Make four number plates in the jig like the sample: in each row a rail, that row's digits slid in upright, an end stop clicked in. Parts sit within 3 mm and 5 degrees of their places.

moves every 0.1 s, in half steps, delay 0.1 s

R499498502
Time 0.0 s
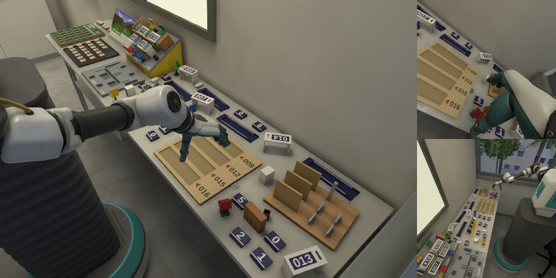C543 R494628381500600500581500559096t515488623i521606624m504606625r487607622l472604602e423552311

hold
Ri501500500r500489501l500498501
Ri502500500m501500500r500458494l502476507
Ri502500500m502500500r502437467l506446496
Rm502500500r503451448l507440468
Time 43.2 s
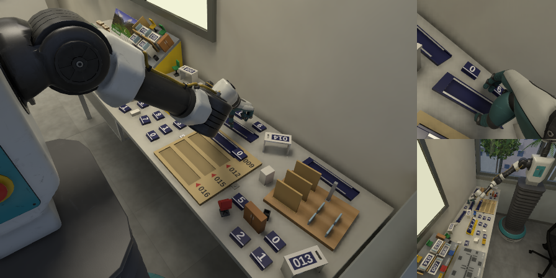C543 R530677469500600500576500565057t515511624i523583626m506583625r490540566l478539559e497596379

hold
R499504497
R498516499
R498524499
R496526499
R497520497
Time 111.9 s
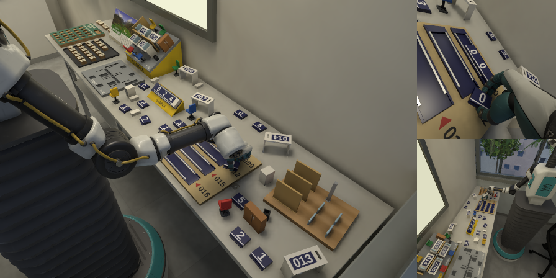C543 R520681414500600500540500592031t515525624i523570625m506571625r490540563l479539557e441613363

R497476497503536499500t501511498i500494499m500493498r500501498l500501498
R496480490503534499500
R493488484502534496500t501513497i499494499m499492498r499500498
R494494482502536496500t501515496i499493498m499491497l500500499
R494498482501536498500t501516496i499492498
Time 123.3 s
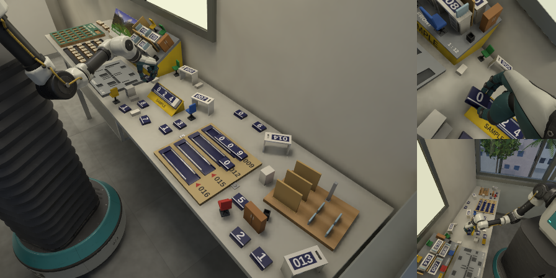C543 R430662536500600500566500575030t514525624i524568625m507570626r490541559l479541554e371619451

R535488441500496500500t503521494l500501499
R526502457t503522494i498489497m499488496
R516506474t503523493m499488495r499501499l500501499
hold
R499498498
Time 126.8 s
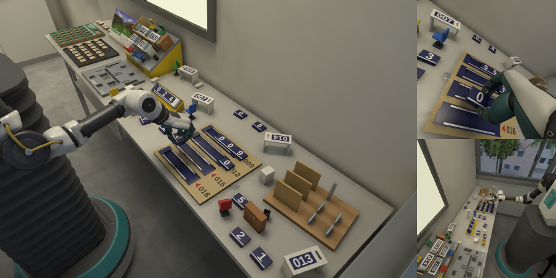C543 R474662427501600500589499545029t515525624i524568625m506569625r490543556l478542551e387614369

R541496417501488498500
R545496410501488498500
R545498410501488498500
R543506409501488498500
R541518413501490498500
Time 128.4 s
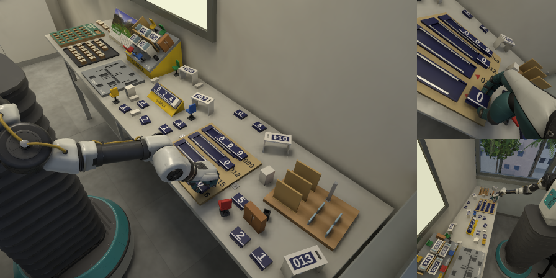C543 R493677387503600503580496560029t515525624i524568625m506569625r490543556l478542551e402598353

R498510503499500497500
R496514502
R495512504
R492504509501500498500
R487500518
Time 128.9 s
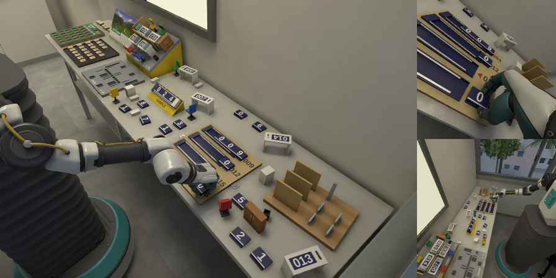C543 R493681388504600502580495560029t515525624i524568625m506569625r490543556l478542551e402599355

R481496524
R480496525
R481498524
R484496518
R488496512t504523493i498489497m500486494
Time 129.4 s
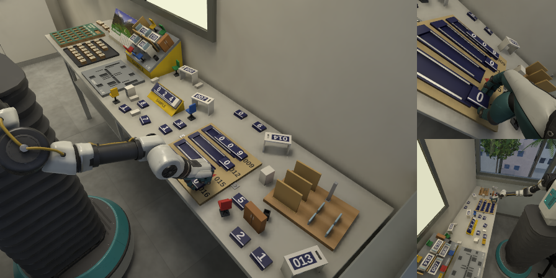C543 R489681393504600503580495560029t514525624i524568625m506569625r490543556l478542551e398602355

hold
hold
hold
Rt501512497i499494499m499493497
Rt499500500i500499500m499500500
Rt500498500i500502500m500502500
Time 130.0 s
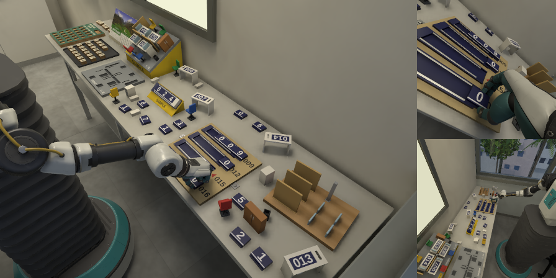C543 R488681394504600503580495560030t515524624i523568625m507569625r490543556l478542551e397602354

Rt500496500i500504500m501505500
Rt500493500i500508500m501508500r500499502l500499501
Rm500506500r500499504l501497503
Ri500503500m500503500l500499504
Rr500499506l501499503
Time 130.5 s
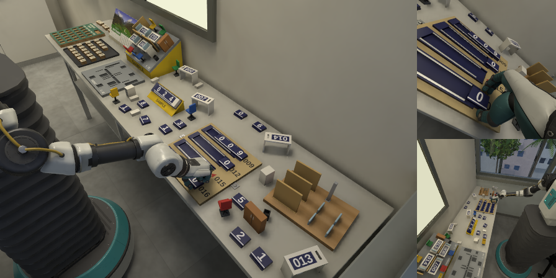C543 R488681394504600503580495560044t515518624i523576626m507577625r490542558l478540552e397602354

R495486509l500501504
R491468518r500499505
R483456536499500502500r500500502
R471456560t500501500r500500502l500500501
R461466579
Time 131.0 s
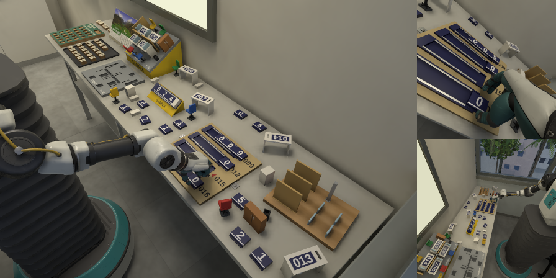C543 R487675398504600503580495560046t515516624i523576626m507577625r490540565l478541558e396601352

R460474590499500502500
R457482593l501499501
R456488595499498502500
R456494595
R456496595499500502500
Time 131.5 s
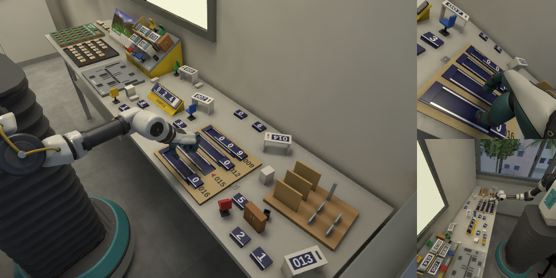C543 R476670421503600502580497560045t515517624i523576626m507577625r490540566l478540559e389610362

R456498595499500502500l500500501
R457498593
R457502593499498502500
R456506592
R457508591499500502500
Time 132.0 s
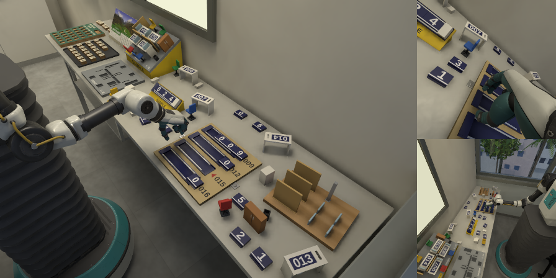C543 R465670446501600501579498561045t515517624i523576626m507577625r490540566l478539560e380620385

R460514586
R466518571
R475526548499500502500
R485522528
R496510511
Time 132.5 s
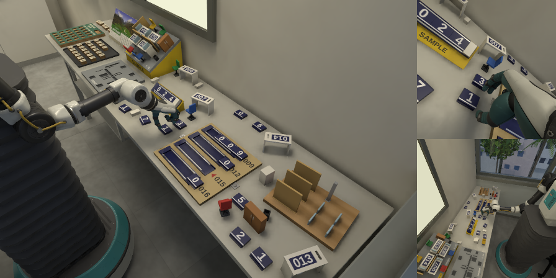C543 R455675466500600500579500561045t515517624i523576626m507577625r490540566l478539560e372621404

R497500501
hold
hold
R497508501
R498520499
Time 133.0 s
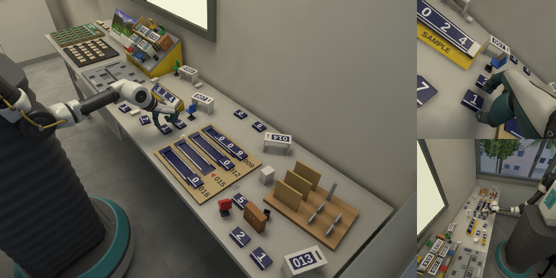C543 R455677467500600500580500561045t515517624i523576626m507577625r490540566l478539560e372621406

R500526500501500498500
R500526500
R497520501
R497514501
hold
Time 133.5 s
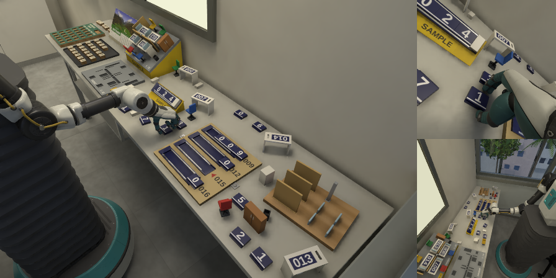C543 R455683467500600500580500561045t515517624i523576626m507577625r490540566l478539560e372620406

hold
hold
Rt500506500i500494500m500494500
Rt500512500i500488500m500488500
Rt500504500i500498500m499498500
Rt501510498i500496499m499497499r500500498l501500498
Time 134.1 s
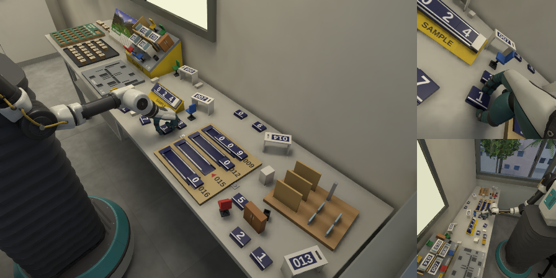C543 R455684467500600500580500561036t515520625i523571626m507571625r490540566l478539560e373620406

R498498499t501507498i500498499r500500497
R503480490t501508499i500496499m500496499r500500497l500500497
R510462476t500507499i499495499r500500497
R525454452t500508499m500496499r500501498l500500498
R534460429t500510498i499494499m500495499r500501498
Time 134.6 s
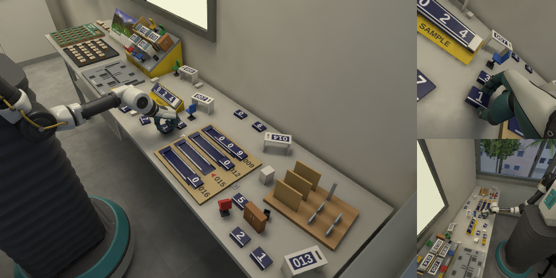C543 R456680465500600500580500561031t515524624i524570625m506570625r490540563l478540557e373621404

R541468417
R542476411501500498500t501512497i500493498m500494498r500501498l500501499
R544484408t502514497m500493498l500501498
R544488408
R544490408t502516496i499492498m500492497r500500498
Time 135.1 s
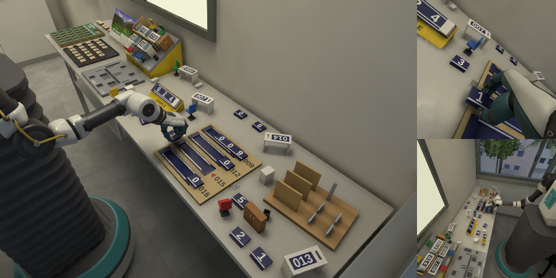C543 R467674442501600501580499561030t515524624i524569625m506570625r490542560l478540555e382619383

R543494409501500498500
R544496408t502518495i499491498m499491497l501500499
R544496408
R544496408t502520495i498490498m499489497r500501498l500501499
R544496408t502521494i498489497m500489496l500501499
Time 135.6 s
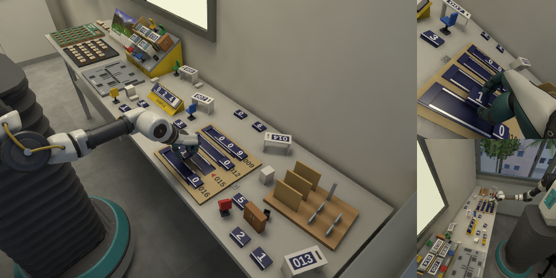C543 R480673417502600501579498561030t515525624i524569625m506570625r490542559l479540553e392609362

R544496408501500498500
R544496408t503522493m500488495l500500499
R542500411
R540504419499502497500
R527514444
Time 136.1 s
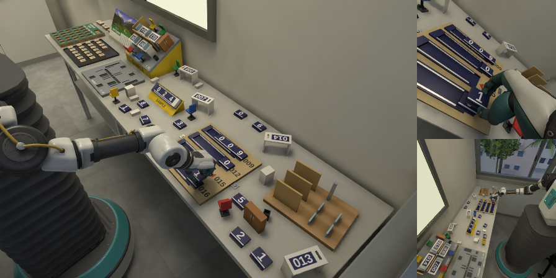C543 R492673392502600502579497561029t515525624i523568625m506570625r490542557l478541552e401597351

R515522467
R506516487
hold
hold
hold
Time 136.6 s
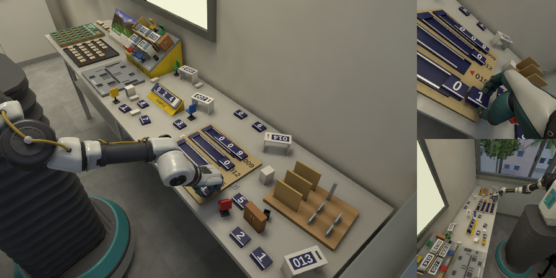C543 R497677383503600502580496560029t515525624i523568625m506570625r490542557l478541551e404596354

hold
hold
R497494505
hold
hold
hold
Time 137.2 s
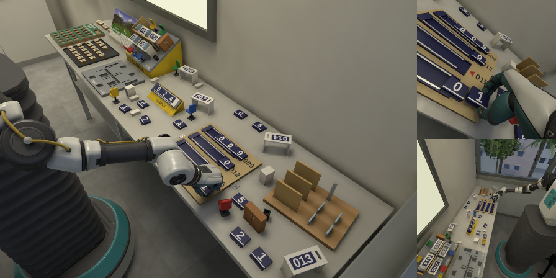C543 R497677384503600502580496560029t515525624i523568625m506570625r490542557l478541551e404596354

R498506499501500498500
R498514499
R498514503
R496508507
R486502515
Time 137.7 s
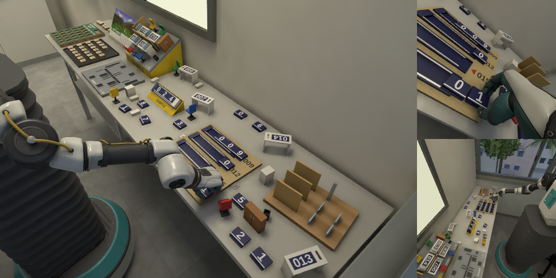C543 R497680384504600503580495560029t515525624i523568625m506570625r490542557l478541551e405598356

R478498524
R475496529
R474496531
R474496531
R477496530
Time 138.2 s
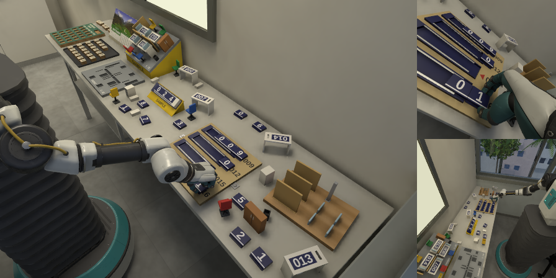C543 R491681390504600502580495560029t515525624i523568625m506570625r490542557l478541551e400600355

R481496524
R485496517
R492496509
hold
Rt502522494r500501499
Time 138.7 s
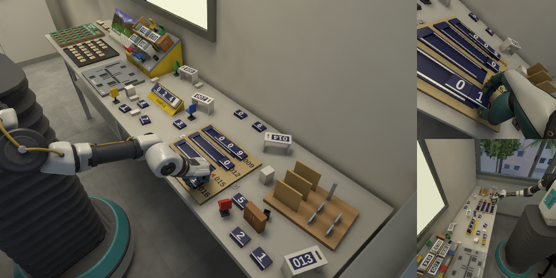C543 R488680394504600502580495560029t515525624i523568625m506570625r490543557l478541551e397602354

hold
Rt501517496i499492498m499490496
Rt500506499i500497500m500497499r500499500
Rt500499500i500501500m500501500
Rt500497500i500503500m500504500
Rt500495500i500505500m500506500
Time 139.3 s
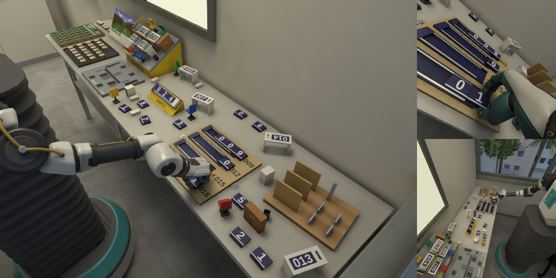C543 R488680394504600502580495560032t515523624i524570625m506571625r490542556l478541551e397602354

Rt501493500i500508500m500506500r500498503l500500503
Rt501495500i500505500r500498506l500499503
Rr500499505l501497504
R497494501r500500503l501498504
R496476502r500500502l501499504
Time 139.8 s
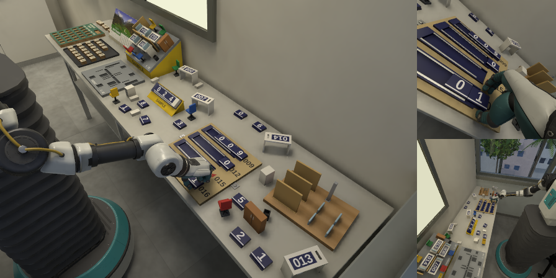C543 R488680394504600502580495560045t515517624i524577625m506577625r490540562l479539555e397602354

R493456503r500500502
R481438505500502500500r500500502
R463432511500506500500r500500502l500500501
R440446518499508502500r500500502l500500501
R423464523500510504500
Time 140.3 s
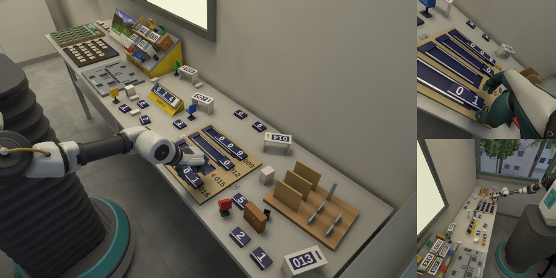C543 R483668396504600502581495558046t515516624i523577625m506577625r490540565l479539559e396596344

R417484525500512504500
R424500524498510503500
R442512519498508503500
R459516513501506503500
R480512506
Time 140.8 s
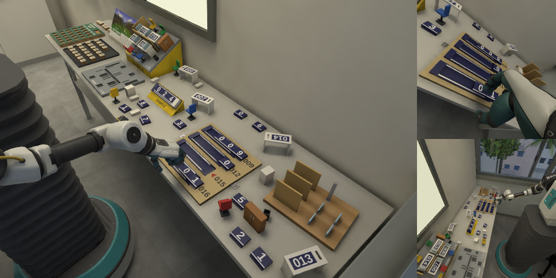C543 R464666401502600501586498551046t515516624i523577625m506577625r490540566l479539559e386595337

hold
R501498503
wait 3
R499498502
R502500501
hold
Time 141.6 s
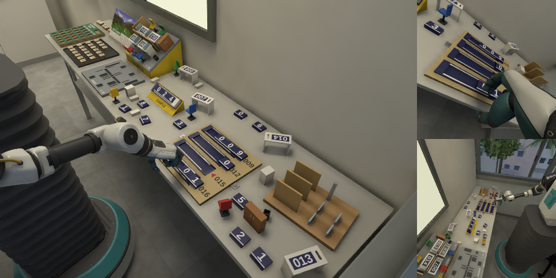C543 R463668401501600501587498550046t515516624i523577625m506577625r490540566l479539559e384596337

hold
hold
B501502501
B503510505
R498496503 B506521510
B508532516
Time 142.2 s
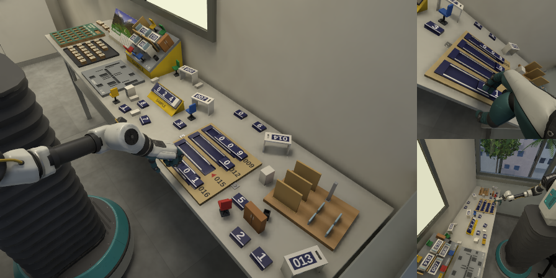C543 R463668403501600502586498551046t515516624i523577625m506577625r490540566l479539559e383597339

B511541521
R496494509498500499500 B513550525
R499498504 B515556527
B516561530
B517564532
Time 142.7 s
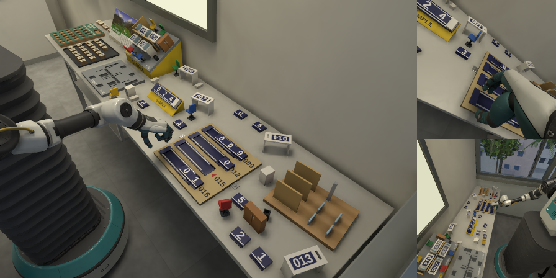C543 R451668435501600501582498557046t515516624i523577625m506577625r490540566l479539559e377597365

B517565532
B516563531
B515560530
B514554527
B513548524
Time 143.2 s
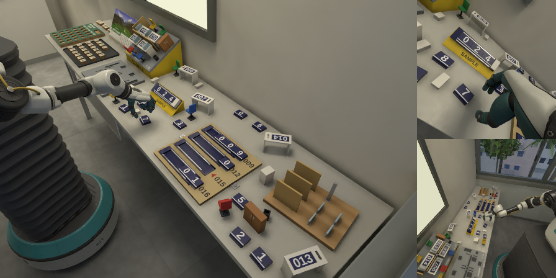C543 R429668480501600501575499567046t515516624i523577625m506577625r490540566l479539559e364597401

B510539520
B508530515
B505519509
B502508504
hold
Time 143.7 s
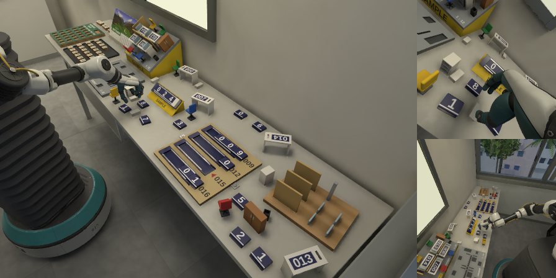C543 R414668504501600501570499571046t515516624i523577625m506577625r490540566l479539559e355597421

hold
R482498501500502500500 B500500500
R459498509499504501500
R449510513499506501500
R456526511499506501500
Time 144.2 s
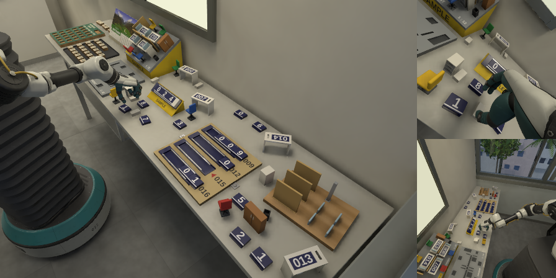C543 R411669504501600501571499571046t515516624i523577625m506577625r490540566l479539559e352598421

R473538506
R490538501
R499522501
hold
hold
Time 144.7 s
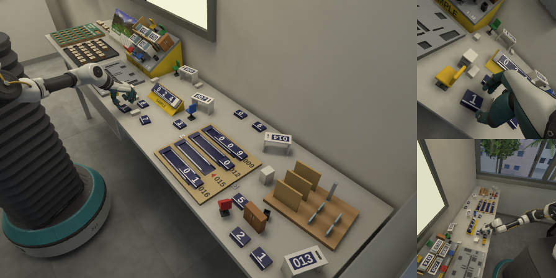C543 R405677506500600500573500569046t515516624i523577625m506577625r490540566l479539559e343606425

hold
hold
R499508501500498500500
R499520501
R499528501500498500500
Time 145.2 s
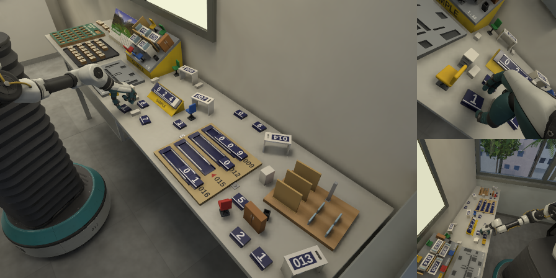C543 R404678506500600500572500569046t515516624i523577625m506577625r490540566l479539559e343606426

R499526501
R499520501
R499516501
hold
hold
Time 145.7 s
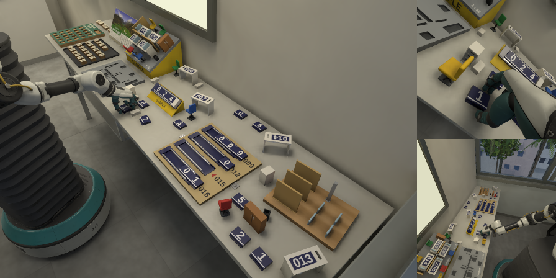C543 R404684506500600501572499570046t515516624i523577625m506577625r490540566l479539559e340609429

Rt500501500
hold
Rt500506500i500494500m500494500
Rt500512500i500488500m500488500
hold
Rt500505499i500499499m500499499
R500498500t500506498i500500499m500500498r500500498l500501499
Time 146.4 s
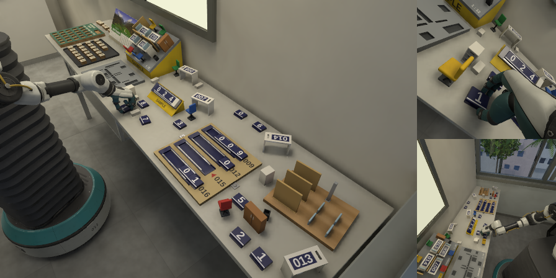C543 R404684506500600501572500570032t515522625i524568626m506569626r490540566l479539559e340609429

R501478499t500510498i500496499m500496499l500501498
R506452500i499494499m500494499r500500497l500500497
R516430496t501510499i499493499r500500497l500500498
R531420490500502500500t501511498m500494498l500501498
R553428483t501513497m500493498r499501498l500501498
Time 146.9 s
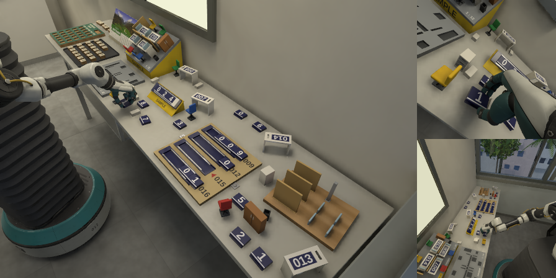C543 R407673504500600501572499570031t515523624i524568625m506569625r491540562l478539556e345604424

R571446477500504500500t501514497i499493499r499501498
R586470472t502515496m499492497l501500498
R592486469501504499500
R589498469500506497500t502517496i499491498m500490497r500501498
R580506471500506497500
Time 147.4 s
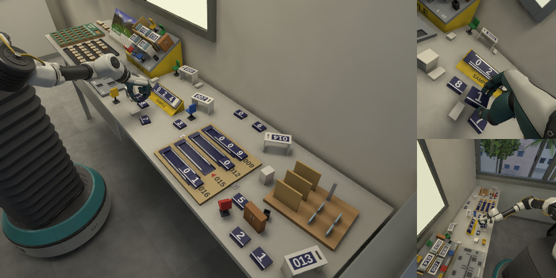C543 R428664497500600501574499567030t515524624i523568626m506569625r490541560l479540554e364586419

R562514478t502519495i499490497m500489496r500501498l500501499
R539520486
R517514495t502521495i499489497m499488496r500501498l500501499
R503504500t502523494l500500499
hold
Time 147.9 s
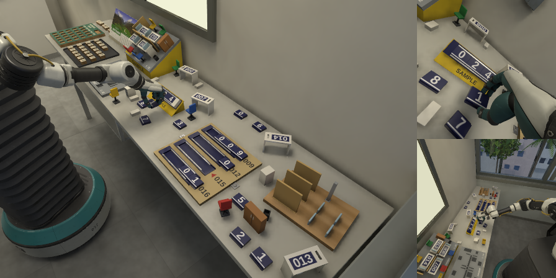C543 R441668493501600502575498566029t515524624i524568625m506569626r490543557l478541552e367589425

hold
hold
hold
hold
R497496503
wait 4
Rt503523494m500487495r500501499l500501499 B499498500
B497494500
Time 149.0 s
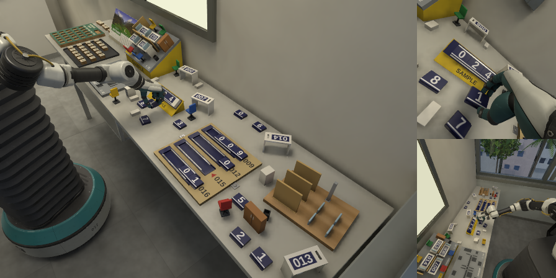C543 R440668493501600501575498566029t515524624i524568625m506569626r490543557l478541552e366590425

B495490500
B494487500
B493484500
R497496500 B492481500
B490478500
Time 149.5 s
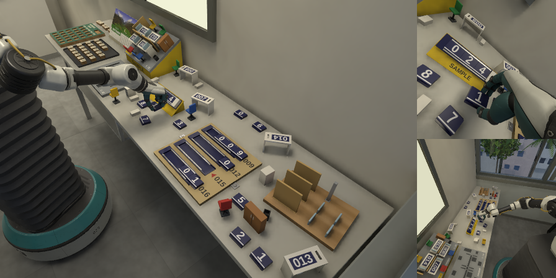C543 R445668487501600501575498566029t515524625i524568625m507569626r490544556l478542551e370590421

B489476500
B488473500
B487471500
B486469500
B485467500
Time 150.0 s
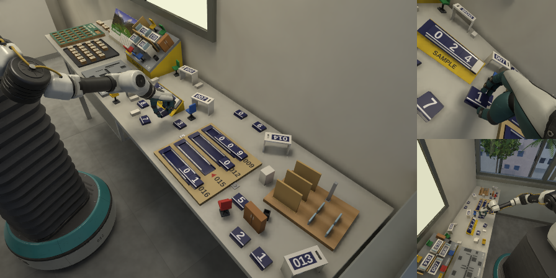C543 R454668474501600501575498566029t515524625i524568625m507569626r490544556l478542551e379589409

B484465500
B484464500
B483463500
B483462500
B482461500
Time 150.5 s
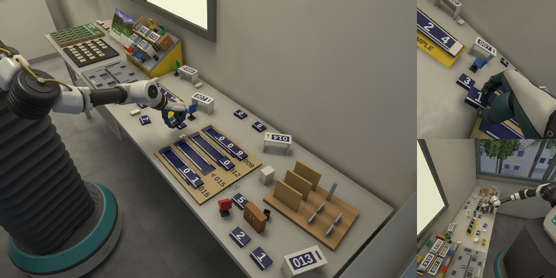C543 R467668457501600501575498566029t515524625i524568625m507569626r490544556l478542551e392589392

B482461500
B482461500
B483462500
B483462500
B483463500
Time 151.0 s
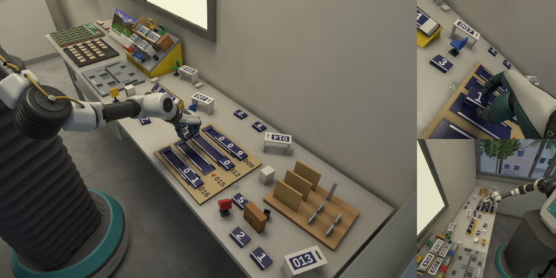C543 R481668439501600501575498566029t515524625i524568625m507569626r490544556l478542551e405589373

Rt504523493m499487494 B483464500
B484466501
B485467501
B486469500
B487471500
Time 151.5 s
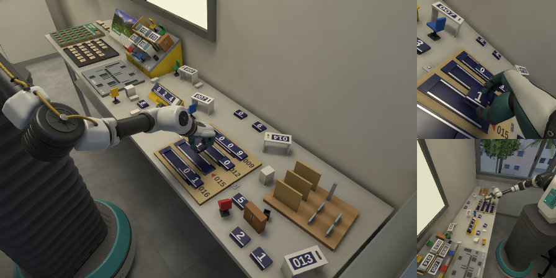C543 R493668422501600501575498566029t517524625i524568625m507569625r490544556l478542551e418589357

B488474500
B489476500
B491478500
Rt501523494 B492481500
B493485500
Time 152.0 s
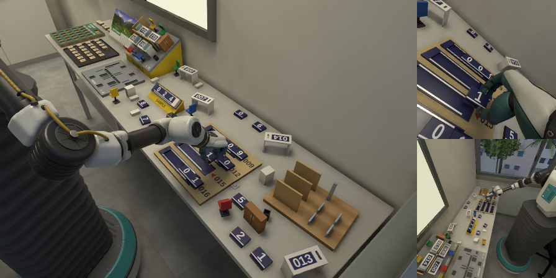C543 R502668411501600501575498566029t517524625i524568625m507569625r490544556l478542551e428589344

B494488500
B496491500
B497494500
hold
hold
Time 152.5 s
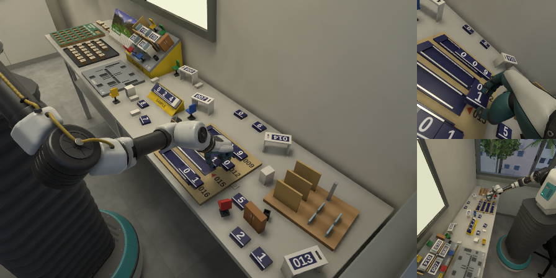C543 R505668406501600501575498566029t516524625i524568625m507569625r490544556l478542551e431589339

hold
R516496499500502500500
R537498493501504499500
R558498489501506499500
R567502487501508499500
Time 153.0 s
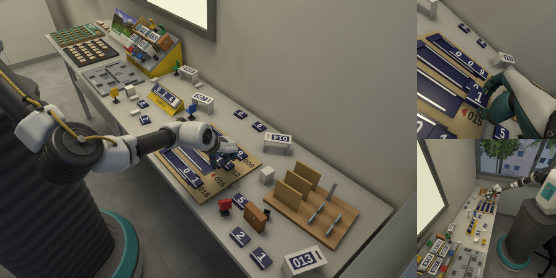C543 R511668405502600502577497564029t516524625i524568625m507569625r490544556l478542551e433590341

R564514489501508499500
R553528492500506497500
R531534495
R511532498
R500520500
